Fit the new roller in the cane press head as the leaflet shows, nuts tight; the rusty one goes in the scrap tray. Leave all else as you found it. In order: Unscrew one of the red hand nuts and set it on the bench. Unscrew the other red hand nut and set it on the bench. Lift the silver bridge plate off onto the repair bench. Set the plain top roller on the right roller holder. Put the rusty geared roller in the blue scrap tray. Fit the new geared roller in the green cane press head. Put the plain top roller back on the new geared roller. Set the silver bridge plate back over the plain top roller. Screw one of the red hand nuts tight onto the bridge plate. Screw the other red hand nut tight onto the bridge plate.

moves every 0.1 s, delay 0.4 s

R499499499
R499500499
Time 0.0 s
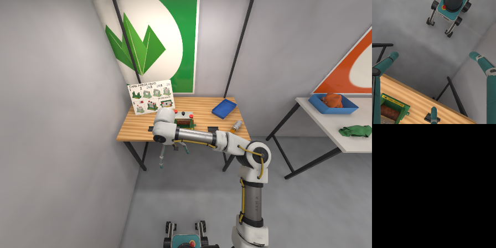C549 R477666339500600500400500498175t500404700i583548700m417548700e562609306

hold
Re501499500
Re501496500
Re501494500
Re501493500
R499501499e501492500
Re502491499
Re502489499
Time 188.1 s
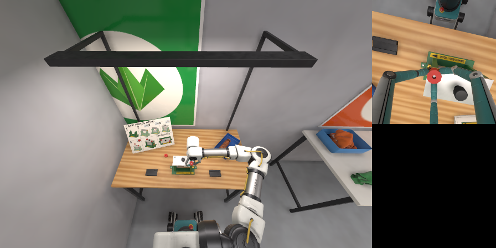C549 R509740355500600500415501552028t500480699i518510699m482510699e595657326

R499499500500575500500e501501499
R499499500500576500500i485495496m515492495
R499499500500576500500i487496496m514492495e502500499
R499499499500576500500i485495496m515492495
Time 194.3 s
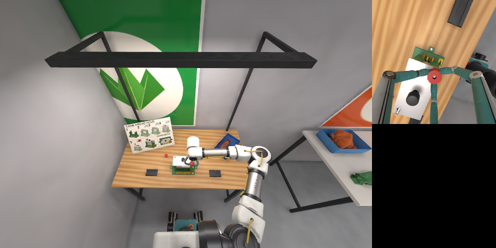C549 R510740355500600500455500411027t500481698i518510698m483510699e596657326

R498499499501568500500
R498499499500568500500i471487488
R498499499500568500500
R498499499500568500500e502501499
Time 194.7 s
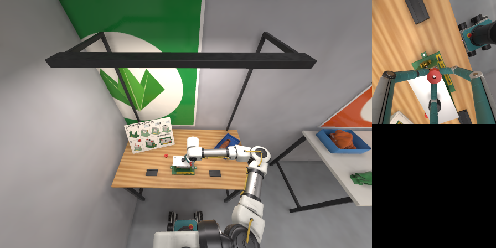C549 R510741355500600500409500458027t500481698i518510698m483510699e596658326

R498499500500568500500
R498499500500568500500
R498499500500566500500i473485489
R498499500501553500500
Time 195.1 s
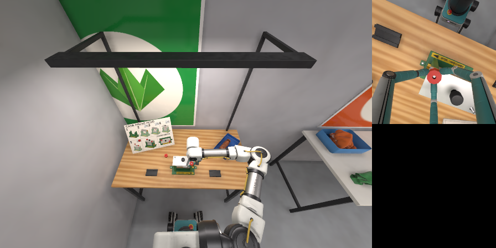C549 R509740355500600500406500533027t500481698i518511698m483510699e595658326

R498499500501538500500
R498499500501526500500
R498499500500521500500e501498499
R498499500500520500500
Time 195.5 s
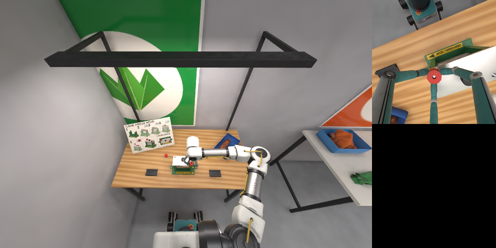C549 R509740355500600500454501589027t500481698i518511698m483510698e595658327

R498499500500520500500
R498499500500519500500
R498499500500519500500i471487489m524483489
R498499500500519500500
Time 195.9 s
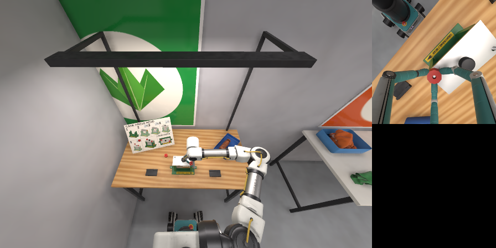C549 R509741355500600500484500599027t500481698i519510698m484511698e595659327

R498499500501519500500i469489488m523482489
R498499500501519500500
R498499500501520500500
R498499500500520500500m522481489
